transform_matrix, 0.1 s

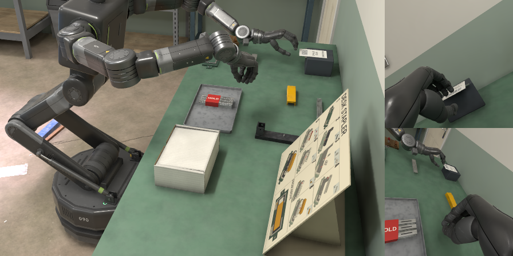R 645 -159 150, 0 21 -98, 57 80 18, 0, tips 15 41 124, 21 51 126, 4 49 125, -12 51 122, -27 53 109. L 798 297 80, 79 -11 -61, -61 -2 -79, 24, tips 15 -27 124, 21 -66 125, 4 -66 125, -12 -66 122, -27 -69 109. Base. Camera 814 -1512 845, -20 81 -56, 97 25 1
right matrix: -0.820 0.573 0.002 0.645 0.560 0.801 0.213 -0.159 0.121 0.176 -0.977 0.150; gripper: 0.000; thumb: 0.015 0.041 0.124; index: 0.021 0.051 0.126; middle: 0.004 0.049 0.125; ring: -0.012 0.051 0.122; little: -0.027 0.053 0.109
left matrix: -0.069 -0.614 0.786 0.798 -0.994 -0.024 -0.106 0.297 0.084 -0.789 -0.609 0.080; gripper: 0.024; thumb: 0.015 -0.027 0.124; index: 0.021 -0.066 0.125; middle: 0.004 -0.066 0.125; ring: -0.012 -0.066 0.122; little: -0.027 -0.069 0.109
base: 0.000 0.000 0.000

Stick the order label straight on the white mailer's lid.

right matrix: -0.820 0.573 0.002 0.645 0.560 0.801 0.212 -0.159 0.120 0.175 -0.977 0.150; thumb: 0.016 0.044 0.123; index: 0.021 0.047 0.124; middle: 0.004 0.049 0.124
left matrix: -0.070 -0.614 0.786 0.813 -0.994 -0.023 -0.106 0.297 0.084 -0.789 -0.609 0.081; thumb: 0.015 -0.028 0.124; middle: 0.004 -0.066 0.126; ring: -0.012 -0.067 0.122
